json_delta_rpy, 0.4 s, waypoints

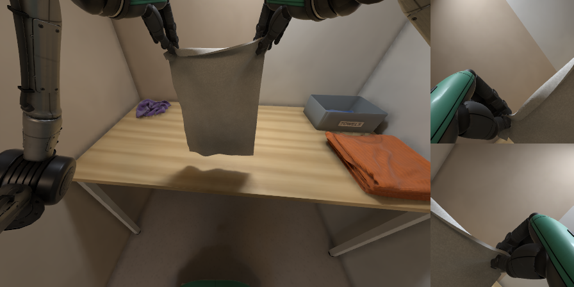R 559 -109 449, 52 19 -83, 78 28 55, 0, tips 17 41 126, 22 54 127, 2 48 124, -13 47 121, -28 49 109. L 562 103 451, 52 -18 -83, -79 28 -55, 0, tips 11 -39 125, 19 -52 126, 3 -51 128, -13 -47 122, -28 -49 109. Base. Head 0 34. Camera 141 -1 504, 75 0 -66, 0 -100 0

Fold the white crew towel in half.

{"right": {"position": {"x": 2.1, "y": 1.1, "z": -0.8}, "rotation": {"roll": -0.1, "pitch": 0.1, "yaw": -0.1}, "thumb": {"thumb_x": 4.6, "thumb_y": 47.0, "thumb_z": -28.4}, "index": {"index_x": -3.2, "index_y": -29.3, "index_z": -14.6}, "middle": {"middle_x": 2.6, "middle_y": -10.4, "middle_z": -6.0}}, "left": {"position": {"x": 2.0, "y": 1.2, "z": -1.0}, "rotation": {"roll": -0.1, "pitch": 0.1, "yaw": -0.1}, "thumb": {"thumb_x": 5.4, "thumb_y": -23.6, "thumb_z": -9.1}, "index": {"index_x": 1.0, "index_y": 15.2, "index_z": -5.8}, "middle": {"middle_x": 2.2, "middle_y": 10.1, "middle_z": -5.7}, "ring": {"ring_x": 0.0, "ring_y": -0.8, "ring_z": 0.0}, "little": {"little_x": 0.0, "little_y": -0.7, "little_z": 0.0}}, "base": {"forward": -33.8, "left": 2.0, "turn_left": -5.1}}
